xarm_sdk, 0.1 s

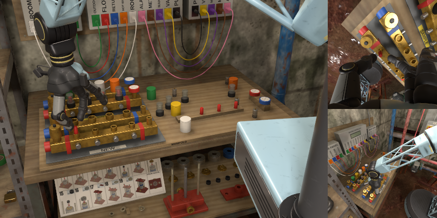R 573 585 123, 5 -3 -100, 88 -48 5, 29, tips 0 -27 176, 30 110 169, 0 25 178, -30 111 167. Camera -328 396 630, 88 -7 -48, -9 -100 -2
arm.set_servo_cartesian([573.4, 585.0, 122.6, 176.9, 0.0, 61.2])
arm.set_gripper_position(162)
arm.move_thumb(0.0, -27.4, 175.8)
arm.move_index(30.3, 110.0, 168.9)
arm.move_middle(0.0, 24.8, 178.2)
arm.move_ring(-30.3, 111.2, 167.0)

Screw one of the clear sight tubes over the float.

arm.set_servo_cartesian([590.8, 560.7, 131.1, 176.9, 0.0, 65.3])
arm.set_gripper_position(262)
arm.move_thumb(0.0, -36.8, 175.8)
arm.move_index(30.3, 119.5, 161.6)
arm.move_middle(0.0, 34.0, 178.1)
arm.move_ring(-30.3, 123.0, 158.4)
